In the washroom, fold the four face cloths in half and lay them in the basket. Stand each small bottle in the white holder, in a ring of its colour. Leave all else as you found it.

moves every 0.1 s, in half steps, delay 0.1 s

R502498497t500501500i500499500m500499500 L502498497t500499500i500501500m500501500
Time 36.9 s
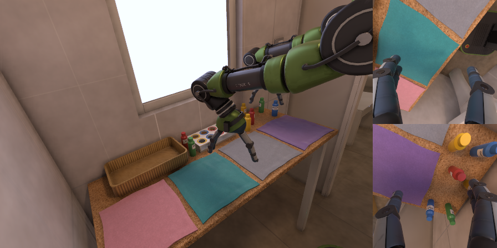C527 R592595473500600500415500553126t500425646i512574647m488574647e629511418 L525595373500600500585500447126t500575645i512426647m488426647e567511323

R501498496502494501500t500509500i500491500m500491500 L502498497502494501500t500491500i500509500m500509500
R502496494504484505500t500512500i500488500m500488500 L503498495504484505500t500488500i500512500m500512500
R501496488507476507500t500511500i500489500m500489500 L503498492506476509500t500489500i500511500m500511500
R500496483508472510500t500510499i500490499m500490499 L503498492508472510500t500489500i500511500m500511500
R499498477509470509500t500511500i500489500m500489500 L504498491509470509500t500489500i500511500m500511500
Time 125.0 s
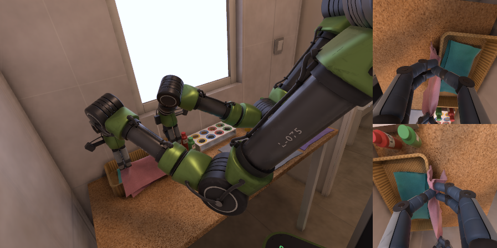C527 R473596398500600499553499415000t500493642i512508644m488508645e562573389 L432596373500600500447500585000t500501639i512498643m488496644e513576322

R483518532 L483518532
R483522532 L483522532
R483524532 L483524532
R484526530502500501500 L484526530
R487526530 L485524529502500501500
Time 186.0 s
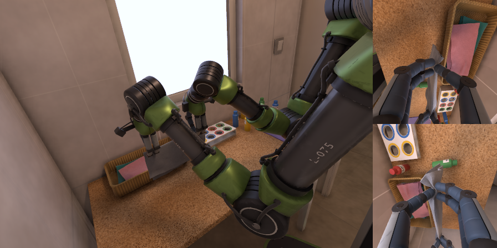C527 R497584397492599514552516416000t500491642i512509645m488509645e580583385 L458584373492599513448485584000t500507643i512492645m488492645e529585314

hold
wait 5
R496498495 L496498495
R487498491498500499500 L487498491498500499500
R480500486497500498500 L480500486
R478500487 L476502486497500498500
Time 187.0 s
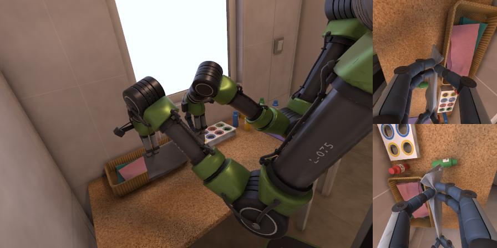C527 R496584396492599513552516416000t500491642i512509645m488509645e579583385 L458584372492599513448485584000t500507643i512492645m488492645e529584314

R479502485496500499500 L476502486496500499500
R477502484496500499500 L476502486496500499500
R477504484494500498500 L477504484496500499500
R476504486495500497500 L475504483497498498500
R476504486 L475506483497498498500
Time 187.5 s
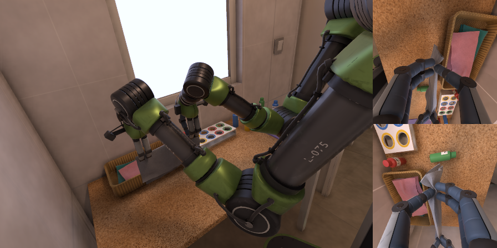C527 R491585393494599510552512416000t500491642i512509645m488509645e574580384 L452585369494599510448488585000t500507643i512492645m488492645e525583315

R476506486495500497500 L474506484497500498500
R473508483494500498500 L471510485494500498500
R470510487492500497500 L469512485492500497500
R466516489491500496500 L466516489491500496500
R466518493491500496500 L466518493491500496500
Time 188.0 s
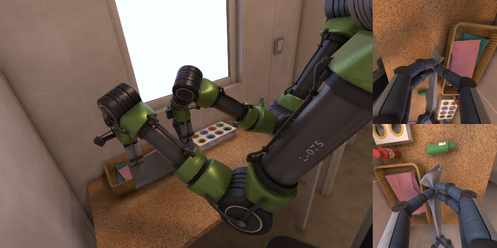C527 R484587389496600506553507415000t500492642i512509645m488509645e569577383 L445587365496600506447493585000t500507643i512492645m488492645e521581315

R468520500491500496500 L468520500491500496500
R474520506492500497500i500489495 L474518506492500497500
R481518516 L480516515
R483514525 L483514525498500499500
R483510532 L483512532
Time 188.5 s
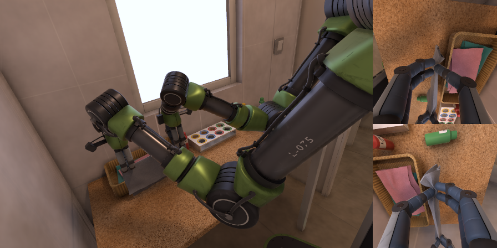C527 R477592389500600500553500415000t500492642i512509645m488509645e564574384 L438591365500600500447500585000t500507643i512492645m488492645e516578317

R481510538 L481510538
R480512540500500500500 L478510538
R480514540 L478512538
R481516538 L480514535
R482516536 L482516536
